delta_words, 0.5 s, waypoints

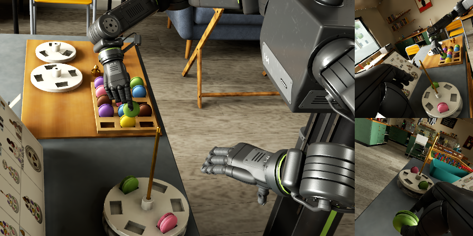R -24 682 1020, 38 92 -9, 12 -14 -98, 11, tips 13 21 105, 13 53 106, 5 37 55, -8 34 50, -18 34 45. L 174 506 574, -4 93 36, 78 25 -57, 81, tips 13 10 103, 18 -89 104, 3 -90 105, -11 -90 102, -24 -88 86. Base. Camera 804, 8 57 82, 99 -14 0

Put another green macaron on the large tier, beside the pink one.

R right 5 up 7 near 170 cw 10 tipright 6 close 11t501509498i501491498m500501500r500501499l500501499 L right 0 B500500500
